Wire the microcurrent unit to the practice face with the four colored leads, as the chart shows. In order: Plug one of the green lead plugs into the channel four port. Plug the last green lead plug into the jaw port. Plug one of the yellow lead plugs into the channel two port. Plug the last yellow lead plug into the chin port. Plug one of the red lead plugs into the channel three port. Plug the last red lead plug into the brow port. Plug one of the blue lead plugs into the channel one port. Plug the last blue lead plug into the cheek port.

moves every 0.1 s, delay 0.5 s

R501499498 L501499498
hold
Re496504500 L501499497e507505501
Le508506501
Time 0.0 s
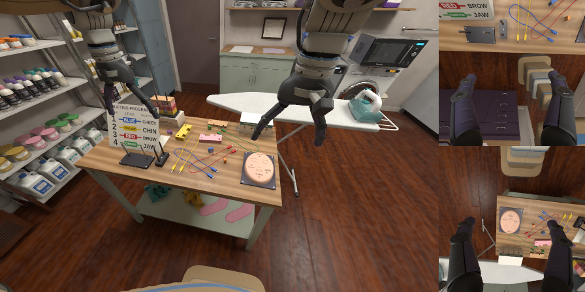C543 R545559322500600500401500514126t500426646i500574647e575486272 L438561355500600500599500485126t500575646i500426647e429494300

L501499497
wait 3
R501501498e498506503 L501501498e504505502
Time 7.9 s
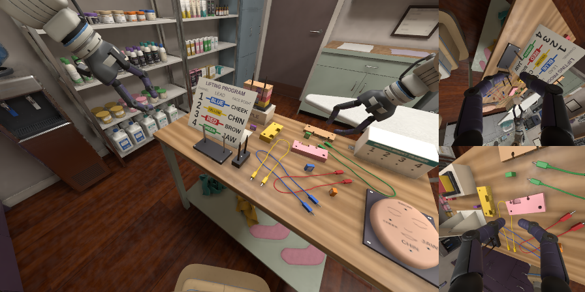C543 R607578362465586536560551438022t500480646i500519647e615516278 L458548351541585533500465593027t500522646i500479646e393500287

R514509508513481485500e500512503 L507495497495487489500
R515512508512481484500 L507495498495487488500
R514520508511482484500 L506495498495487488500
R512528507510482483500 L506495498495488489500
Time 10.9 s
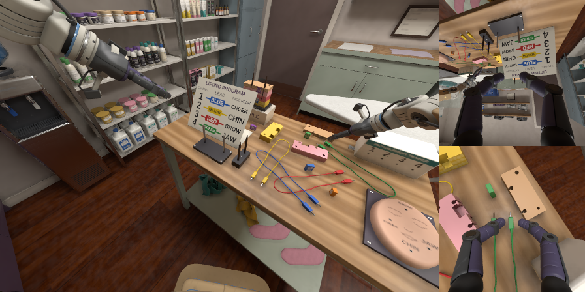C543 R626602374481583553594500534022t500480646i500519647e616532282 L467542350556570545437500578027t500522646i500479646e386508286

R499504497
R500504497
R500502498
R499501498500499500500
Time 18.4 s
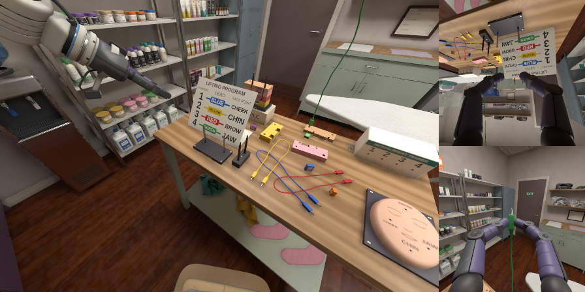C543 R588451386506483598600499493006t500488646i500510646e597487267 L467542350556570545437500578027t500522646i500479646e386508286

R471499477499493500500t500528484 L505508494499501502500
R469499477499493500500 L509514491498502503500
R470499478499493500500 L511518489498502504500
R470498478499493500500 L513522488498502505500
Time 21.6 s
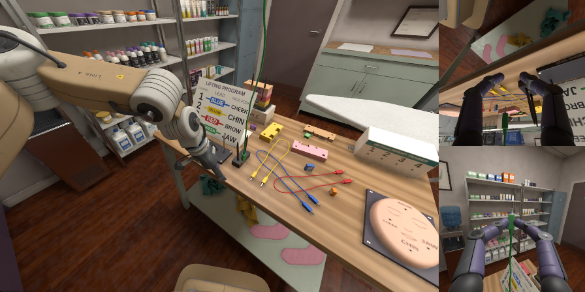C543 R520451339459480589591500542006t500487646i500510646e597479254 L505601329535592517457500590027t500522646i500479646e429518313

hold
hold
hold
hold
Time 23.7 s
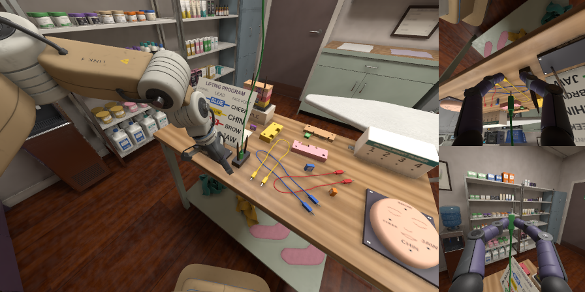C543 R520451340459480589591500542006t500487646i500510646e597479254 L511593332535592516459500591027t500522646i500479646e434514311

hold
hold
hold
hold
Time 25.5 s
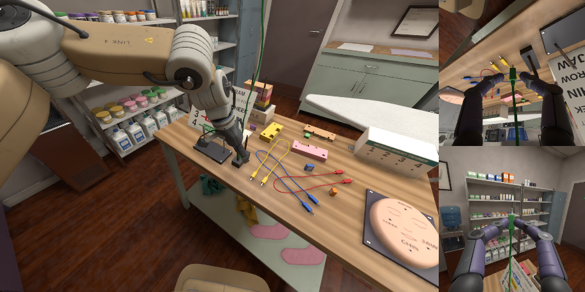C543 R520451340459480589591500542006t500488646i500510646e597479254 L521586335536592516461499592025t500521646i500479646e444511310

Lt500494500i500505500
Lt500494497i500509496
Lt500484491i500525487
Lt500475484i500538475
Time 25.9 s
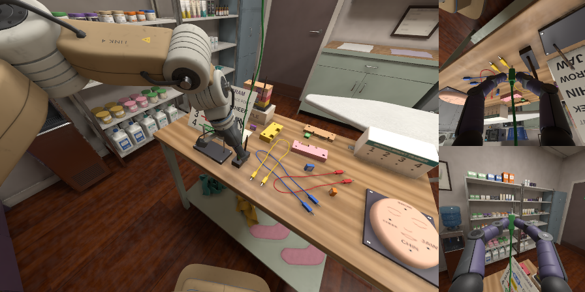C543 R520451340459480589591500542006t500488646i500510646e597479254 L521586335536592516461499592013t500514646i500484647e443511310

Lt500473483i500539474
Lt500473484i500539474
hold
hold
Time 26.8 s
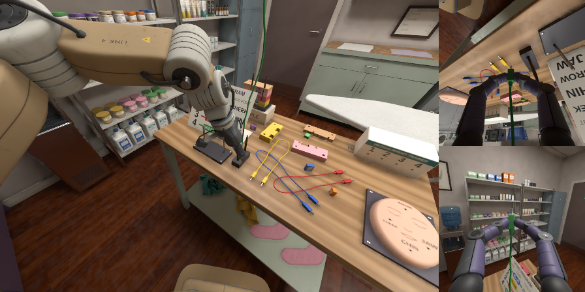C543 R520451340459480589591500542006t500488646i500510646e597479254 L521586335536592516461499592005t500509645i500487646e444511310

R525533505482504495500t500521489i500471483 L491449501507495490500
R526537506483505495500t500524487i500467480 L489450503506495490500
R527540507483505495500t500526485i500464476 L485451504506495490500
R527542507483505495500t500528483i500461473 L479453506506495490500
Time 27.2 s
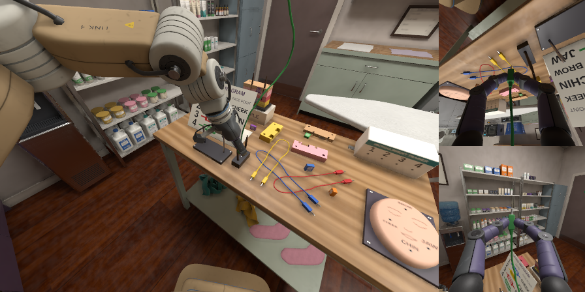C543 R524456340460489591591502541006t500488646i500510646e599479253 L519577336540589521458497591005t500509645i500487646e439507308

R525541506484505495500 L475456507506496491500e467492486
R525541505484506495500 L470459509505496491500e465496486
R526541505485506495500 L467463511504496491500e464501487
R525541506485506495500 L464468513504496491500
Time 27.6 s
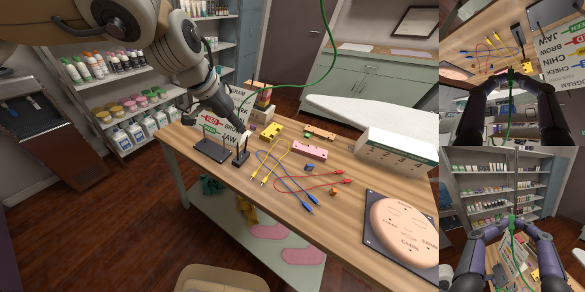C543 R534470343465513593594505535006t500488646i500510646e602480252 L516557337549581533451495587005t500509645i500487646e428500304

R526542507485507495500t500525486i500463476 L462469514504496492500
R525541506486507495500t500521489i500468481 L461472513503496493500
R524538505487507495500t500518491i500472485 L463474512503497493500
R520530504490506496500t500513494i500480490 L471478510502498494500
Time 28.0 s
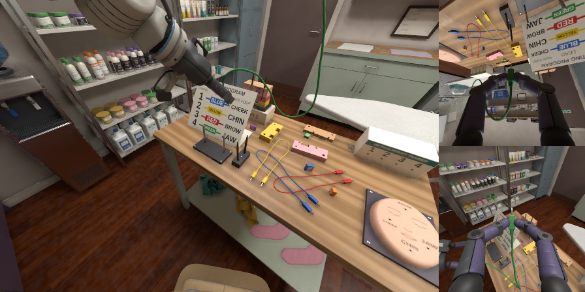C543 R546490346473537589596506527005t500489645i500510646e605482254 L506538341557570543445495583005t500509645i500487646e414497298

R514521503493504497500 L479484507502498496500
R509512501496502498500 L489491503
L497496500
hold
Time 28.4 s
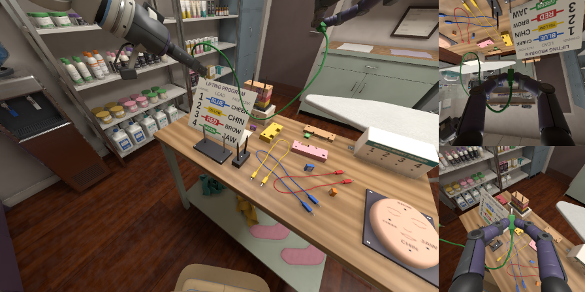C543 R557508349484556581599504517005t500489645i500511646e606484257 L490526347563560550439498579005t500509645i500487646e399500292

hold
L501499498500500499500
hold
hold
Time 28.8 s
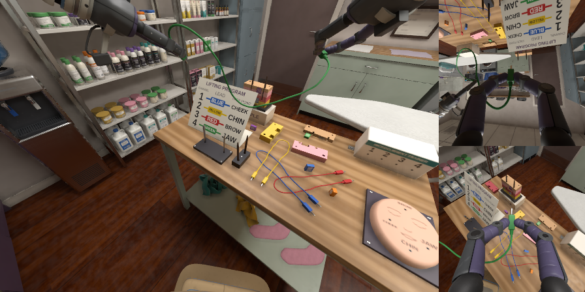C543 R564519351492566575599500510006t500488646i500511646e605486260 L481519351565555553437499578005t500509645i500487646e392503289

R501499499
hold
R501499499
hold
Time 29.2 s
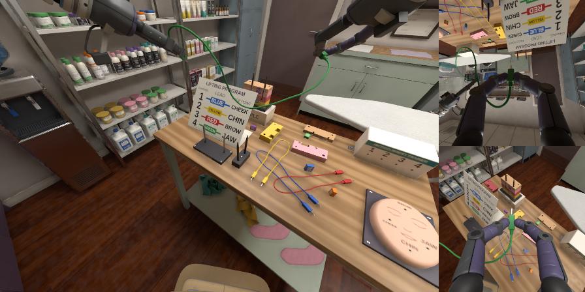C543 R564519351492566575599500510006t500488646i500511646e605486260 L481519351565554553437500578005t500509645i500487646e392503289

hold
B499498500
B495491500
B490481499
B485471499
B480462499
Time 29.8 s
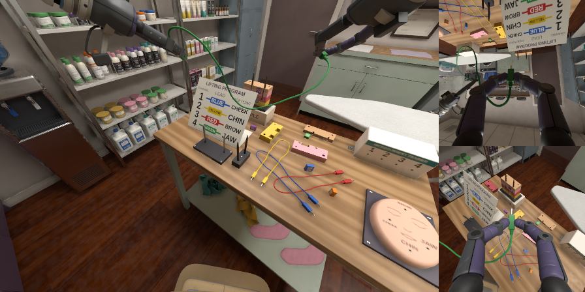C543 R564519351492566575599500510006t500488646i500511646e605486260 L481519351565554553437500578005t500509645i500487646e392503289

B476454498
B473449498
Lt500474485i500540473 B472447498
L499499500 B472445498
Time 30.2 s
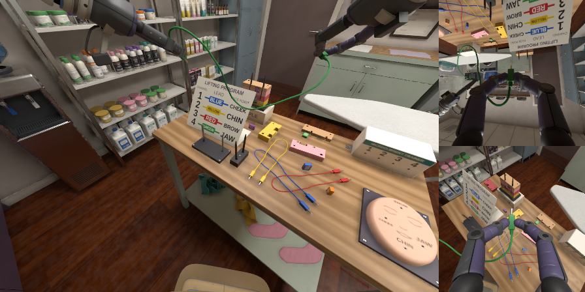C543 R564519351492566575599500510006t500488646i500511646e606486259 L481519350566554553437500578005t500509645i500487646e393503288

B472445498
B473449498
B477456498
B481463498
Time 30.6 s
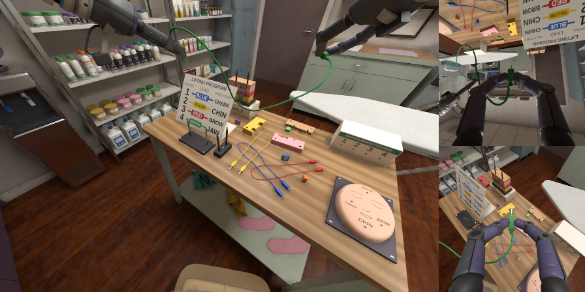C543 R564519351492566575599500510006t500488646i500511646e608486258 L481519350565554553437500578005t500509645i500487646e395503287

B485472499
B490481499
B496490499
B499491499
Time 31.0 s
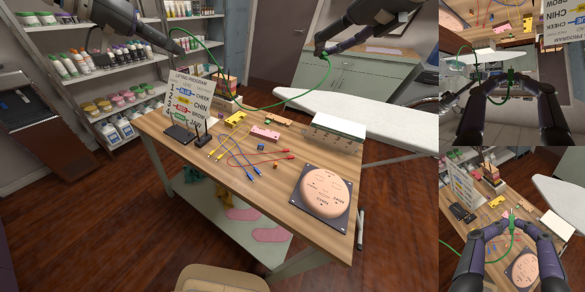C543 R564519351492566575599501510006t500488646i500511646e606486259 L481519351565554553437500578005t500509645i500487646e393503288

B499482499
B498468499
B498456499
B497446498
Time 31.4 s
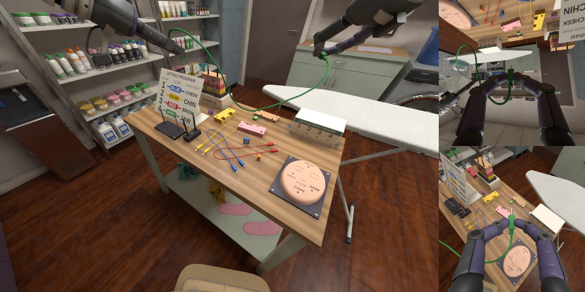C543 R563519351492566575599501510006t500488646i500511646e604486261 L481519351565554553437500578005t500509645i500487646e391503290

B496440497
B496436497
B497439497
B497443497
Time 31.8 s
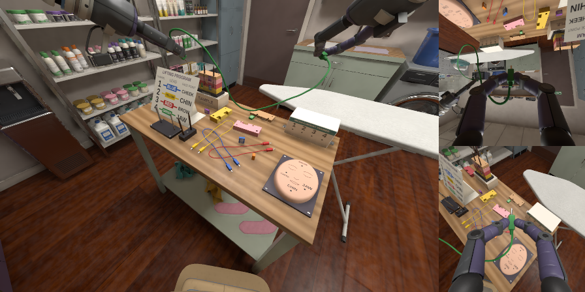C543 R564519351492566575599500510006t500488646i500511646e607486260 L482519351566554553437500578005t500509645i500487646e394503289

B497451498
B497461498
B498474498
B499487499
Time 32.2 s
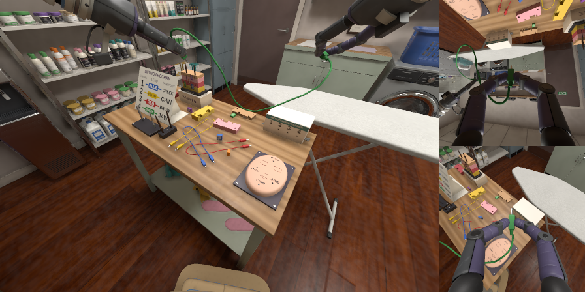C543 R564519351492566575599500510006t500488646i500511646e605486260 L481519351565554553437500578005t500509645i500487646e392503289

hold
hold
hold
hold
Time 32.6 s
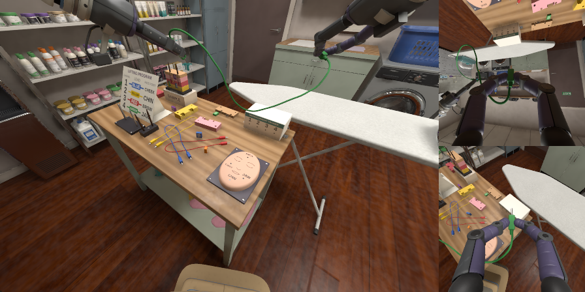C543 R564519351492566575599501510006t500488646i500511646e604486261 L481519351565554553437500578005t500509645i500487646e391503289

hold
hold
hold
R500504498 L507507495499501503500
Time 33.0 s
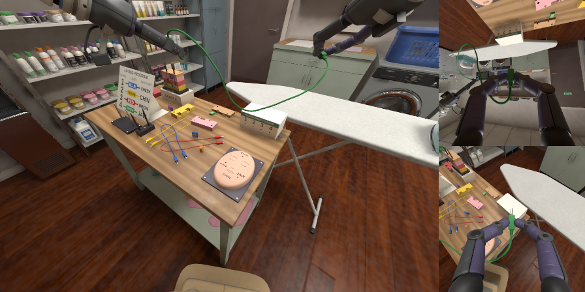C543 R563519351492566575599500510006t500488646i500511646e605486260 L481519351565554553437500578005t500509645i500487646e392503289

R500511497 L515516491497502505500
R501519496 L524527487495503509500
R501526494t500513495i500479490 L530535483493504511500
R501531493 L534539481493505512500
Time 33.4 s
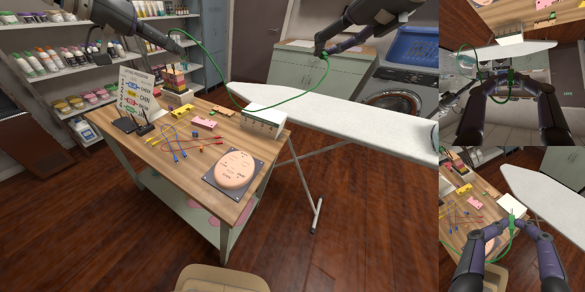C543 R564519351492566575599500510006t500488646i500511646e605486260 L481519351565554553437500578005t500509645i500487646e392503289

R501533493 L534539481493505512500
R500535493 L533540481492506512500
R500536494 L533540482492506512500e544496515
R500534494 L532539482492506511500e545498513
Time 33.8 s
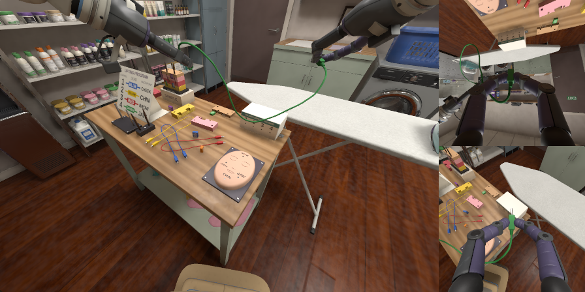C543 R564523350492566575599500510006t500488646i500511646e607487261 L486526348563561549439499579005t500509645i500487646e397502292

R500534493499499500500 L532539482492506511500
R499535493 L531542482492506510500
R499534494 L527544485493505509500
R499533494e502513509 L520547488495504506500
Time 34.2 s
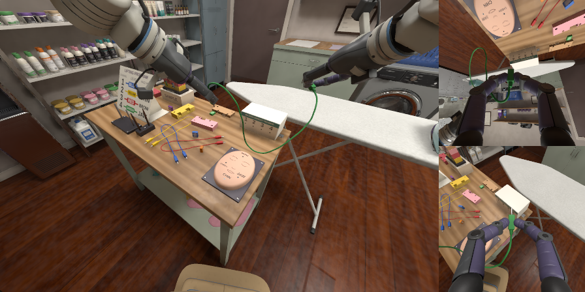C543 R564538348492566575599500510006t500488646i500511646e612493263 L500543340554576537446497584005t500509645i500487646e411499299

R499532493 L514549491496503504500
R498528494 L507550494
R499523495 L502547497
R499516496 L499535499500500500500e503519508
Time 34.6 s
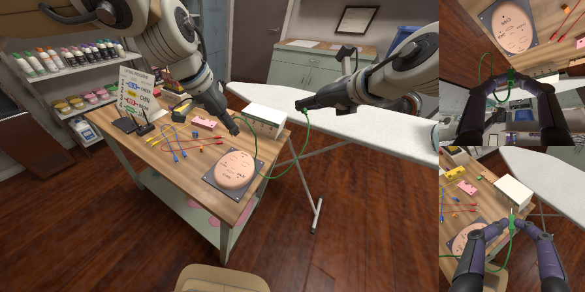C543 R563555346492566574599500511006t500488646i500511646e615500268 L515564332542588521454500589005t500509645i500487646e435502305

R499510497 L498524498
R499504498 L498511498
hold
hold
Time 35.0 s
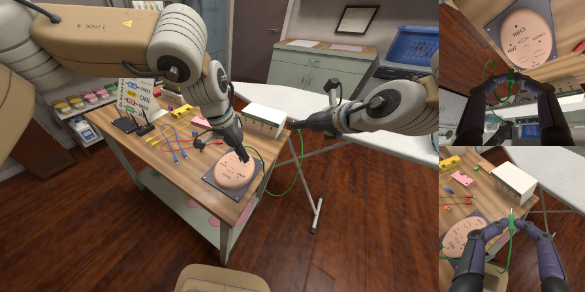C543 R563567344491566575599500511006t500488646i500511646e615504270 L520583329537592515458502591005t500509645i500488646e441510309

hold
hold
hold
hold
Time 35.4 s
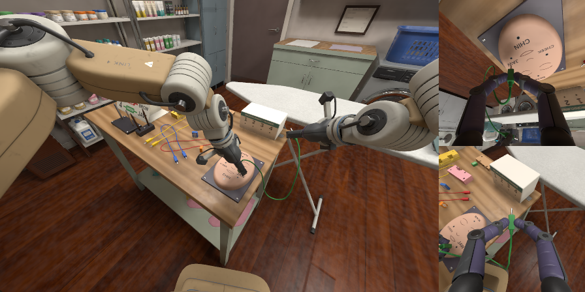C543 R563573343491566574599500511006t500488646i500511646e616507272 L520594329537592515458502591005t500509645i500487646e442516312

L498506499500500499500
L497512498
R498499499 L497512498
L498507499
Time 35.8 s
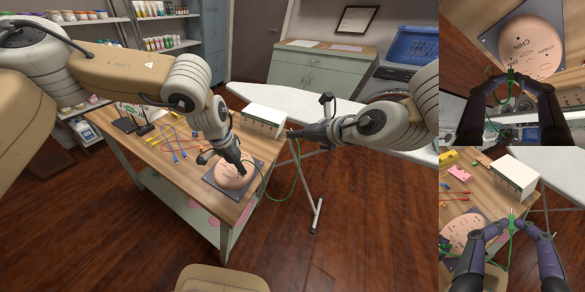C543 R563573343491566574599500511006t500488646i500511646e616507272 L520594329537592515458502591005t500509645i500487646e442516312

L499505499
L499504499
L499503499
hold
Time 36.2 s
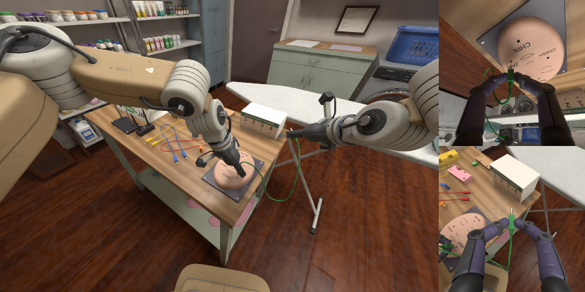C543 R563573343491566574599500511006t500488646i500511646e616507272 L520598329537591515458502591005t500509645i500487646e441519313

hold
L499502499
L499503499
hold
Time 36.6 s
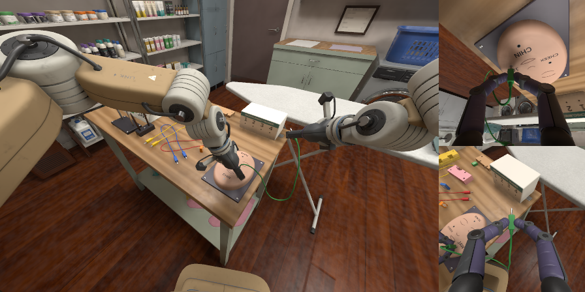C543 R563573343491566574599500511006t500488646i500511646e616507272 L520600328538591515458502591005t500509645i500487646e441520313

hold
hold
L498502499
L498504499
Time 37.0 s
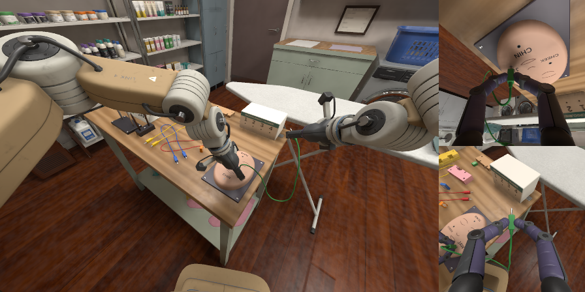C543 R563573343491566574599500511006t500488646i500511646e616507272 L520600329538591515458502591005t500509645i500487646e441520313

L498505499
L498506499
L499507499
L499507499
L498508499
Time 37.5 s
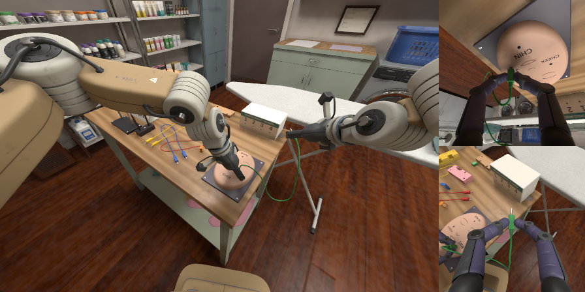C543 R563573343491566574599500511006t500488646i500511646e616507272 L520601329538591515458502591005t500509645i500487646e441521313

L499508499
hold
hold
Lt500473484i500539475
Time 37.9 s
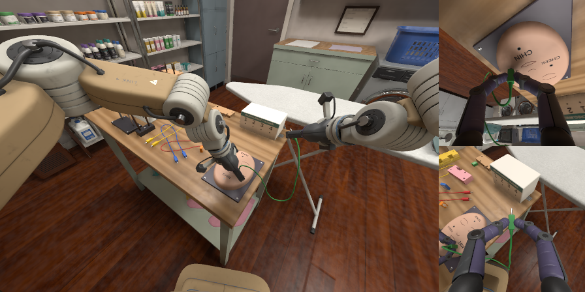C543 R563573343491566574599500511006t500488646i500511646e616507273 L520602329538591515458502591005t500509645i500488645e441521314

hold
hold
L499503499
L499501499
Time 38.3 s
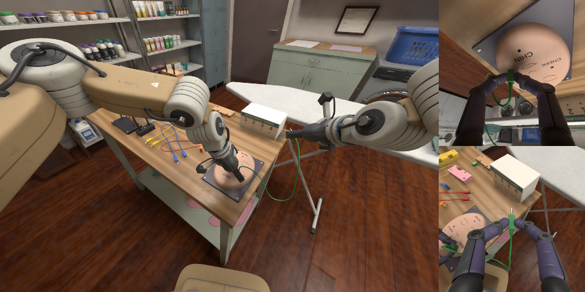C543 R563573343491566574599500511006t500488646i500511646e616507273 L520603329538591515458502591005t500509645i500488645e441522314

L499499499
L499497499
R499498498 L499497499
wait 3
Lt500476486i500536478
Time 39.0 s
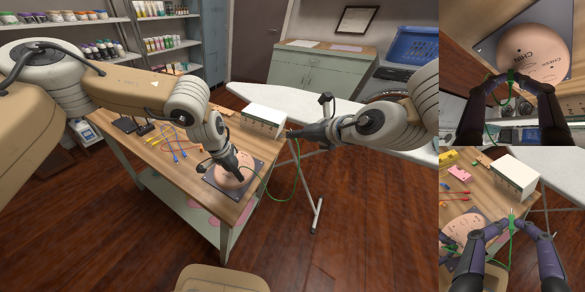C543 R563573343491566574599500511006t500488646i500511646e616507272 L519603329538591515458503591005t500509645i500487646e441522314

Lt500489495i500518492
Lt500501500i500500501
Lt500503500i500498500
Lt500504500i500496500
Li500497499
hold
Lt500503500i500499500
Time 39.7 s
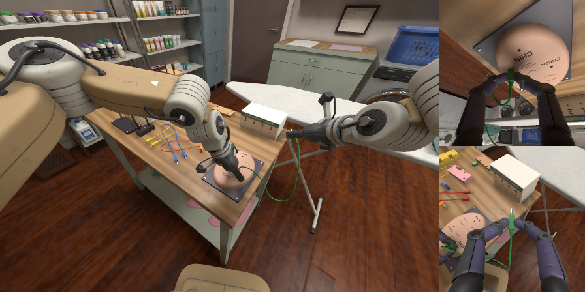C543 R563573343491566574599500511006t500488646i500511646e616507272 L519602328537591515458502591006t500510645i500487646e442521313

Lt500504500i500499500
L497492497t500507500i500496500
L493482496
L488470495
L483459495501499499500
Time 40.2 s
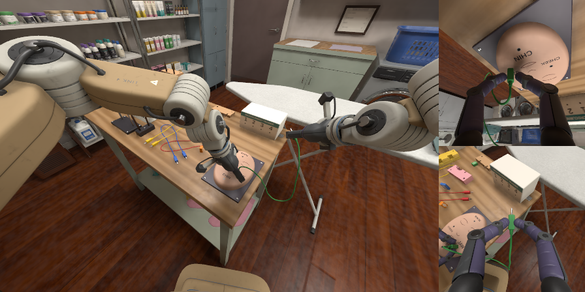C543 R563573343491566574599500511006t500488646i500511646e616507272 L519602328538591515458502591015t500514646i500483646e441521313

R497500503500503502500 L475456500502498498500i500499501e470475490
R494503509498508505500 L468457506503497496500e462478488
R489506517497513510500 L465462511504495495500
R485509524496519514500 L462465515504494494500
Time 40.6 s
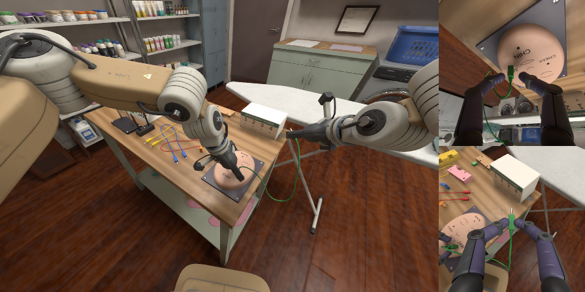C543 R563573343491566574599500511006t500488646i500511646e616507272 L518598328538591515458502591025t500521646i500480646e440519313

R484511529495523516500t500514493i500479489 L461465517505494494500
R483511530496524517500t500517492i500474486 L461466517505495494500
R483513531497525517500t500520490i500471483 L462466516505495494500
R484518531497526517500t500523488i500467479 L463466516505495493500
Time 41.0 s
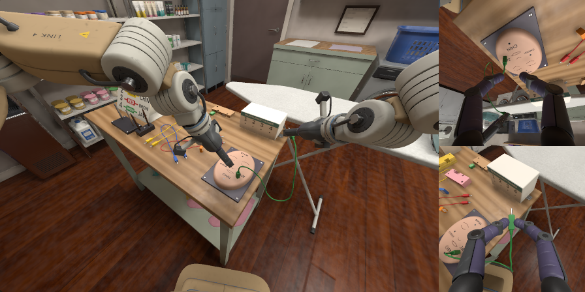C543 R562574346493567574600506504006t500488646i500511646e614507274 L507580329541589520454501589027t500521646i500478647e427509309

R488525530498523515500t500525486i500464476 L463465517505494493500
R494531526499518511500t500528484i500461473 L463466516504494493500e469503478
R501535519500511506500i500460472 L465467515504495493500e473503479
R505535513 L467469514504496494500
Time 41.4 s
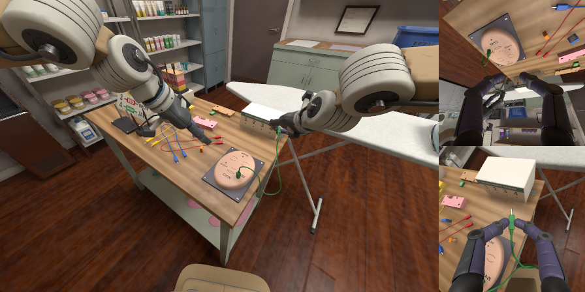C543 R556579358501571570592528471006t500488646i500511646e602511284 L491566337547583530447499585027t500521646i500478647e409507302

R506528508 L475475511504496495500
R506520504 L483482508503497497500
R504510501501500501500t500527484i500461473 L491489504502498498500
Rt500521489i500468481
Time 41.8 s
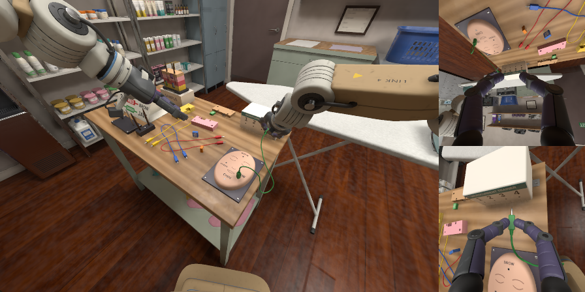C543 R552591370508575566572541444005t500489646i500510646e588520292 L476552344553575539440500580027t500521646i500478647e393508293

R501499499t500515493i500476487 L501498499500500500500
Rt500512495i500479490
hold
Rt500513494
